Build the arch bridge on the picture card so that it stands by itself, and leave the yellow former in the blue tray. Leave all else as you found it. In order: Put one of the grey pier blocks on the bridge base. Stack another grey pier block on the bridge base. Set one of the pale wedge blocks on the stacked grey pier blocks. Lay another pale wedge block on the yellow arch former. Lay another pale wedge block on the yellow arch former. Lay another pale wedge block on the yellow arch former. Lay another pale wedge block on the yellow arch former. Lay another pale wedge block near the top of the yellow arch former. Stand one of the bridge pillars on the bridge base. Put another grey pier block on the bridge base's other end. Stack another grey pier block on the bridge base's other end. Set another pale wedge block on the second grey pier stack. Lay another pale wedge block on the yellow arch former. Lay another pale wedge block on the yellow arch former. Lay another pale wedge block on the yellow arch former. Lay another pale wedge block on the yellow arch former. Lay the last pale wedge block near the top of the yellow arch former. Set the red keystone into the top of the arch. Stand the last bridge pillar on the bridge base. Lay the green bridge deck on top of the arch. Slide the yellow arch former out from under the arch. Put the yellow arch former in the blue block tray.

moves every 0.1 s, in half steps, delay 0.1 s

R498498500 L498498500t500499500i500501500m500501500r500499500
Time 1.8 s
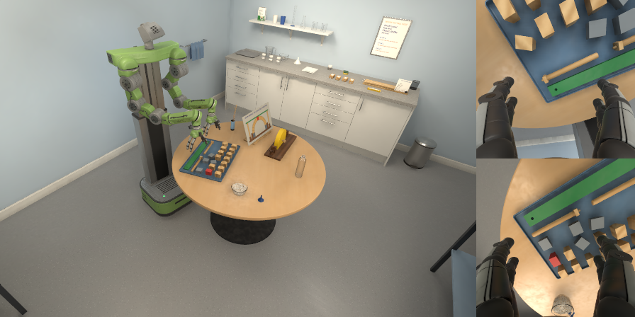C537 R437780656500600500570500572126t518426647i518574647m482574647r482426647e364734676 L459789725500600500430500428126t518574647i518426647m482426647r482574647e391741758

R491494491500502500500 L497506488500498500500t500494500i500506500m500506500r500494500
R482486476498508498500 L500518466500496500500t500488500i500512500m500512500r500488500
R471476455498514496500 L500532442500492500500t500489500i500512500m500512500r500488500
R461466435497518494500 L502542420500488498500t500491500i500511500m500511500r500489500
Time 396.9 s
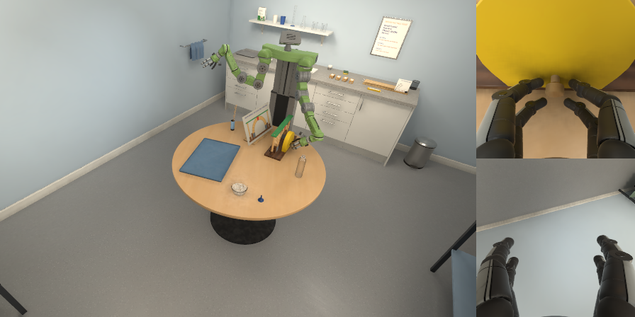C537 R434711900430571511452466419126t518426647i518574647m482574647r482426647e521729886 L638818728433564537548500588038t518528646i518473646m482477646r482523646e666749775

Lt501500500
Lr500501500
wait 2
L513488495t500502500i500498500m500497500r500503500
L526476487t500509500i500492499m500492500r500508500
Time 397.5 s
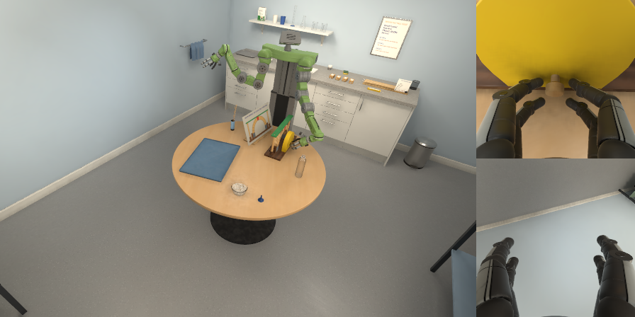C537 R434711900430571511452466419126t518426647i518574647m482574647r482426647e521729886 L638818728433564537548500588038t519527646i518473647m482475646r482526646e666749775

L537460478498500498500t500507500i500493499
L535448472499498494500t500504500i500496500
Re502500500 L514440467496492483500e496484504
L491436467493486475500e478494520
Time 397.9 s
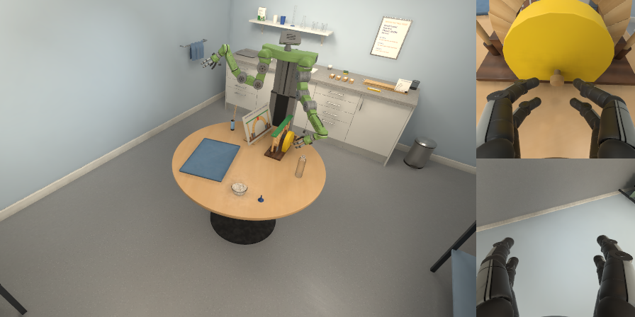C537 R434711900430571511452466419126t518426647i518574647m482574647r482426647e521729886 L645809723434567535547499589052t519534646i518466646m482468646r482533646e669743772

Re494504499 L477436469491484471500
L473434467491484469500
L471438467493484469500
L474436465491484469500
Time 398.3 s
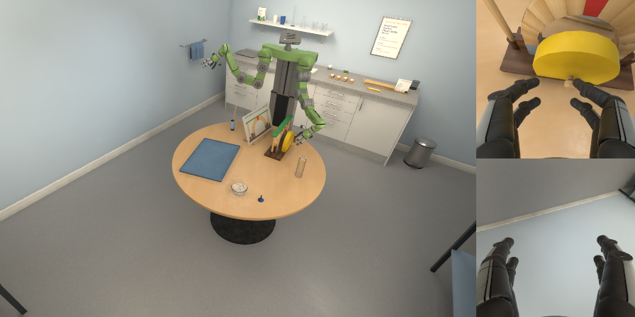C537 R434711900430571511452465419126t518426647i518574647m482574647r482426647e521730886 L640796715448582523535496594051t519534646i518467647m482467646r482533646e664740776

L474436463491484469500
L474438465491484469500
L474438465491484469500
L474436465491482469500
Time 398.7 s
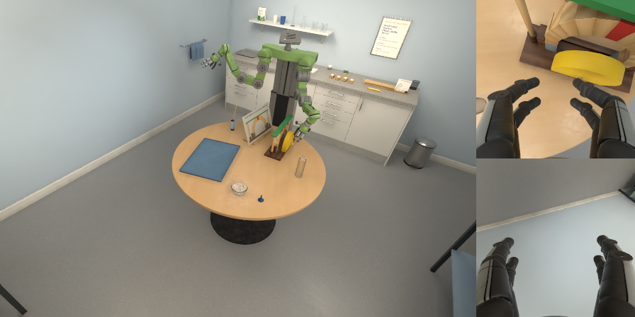C537 R434711900430571511452466419126t518426647i518574647m482574647r482426647e521730886 L635783707466593513522495597051t519534646i518467647m482467646r482533646e657734776

L474436465491482469500
L473438467491484469500
L477444469491486471500
L481450472493488475500
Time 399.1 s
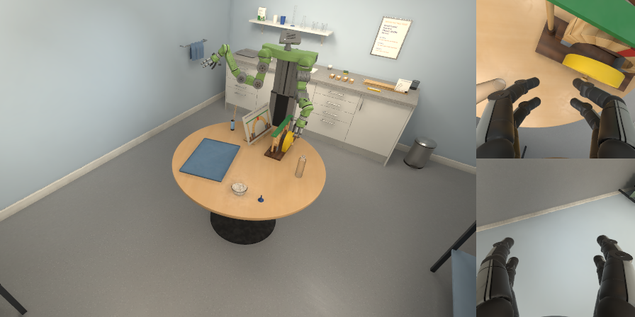C537 R434711900430571511452466419126t518426647i518574647m482574647r482426647e521730886 L630770699487599504509497600051t519534646i518467647m482467646r482533646e649725772

L484462480494490481500e472476483
L489472487495492487500e479486488
L497486494497496494500e488494495
Le496498498
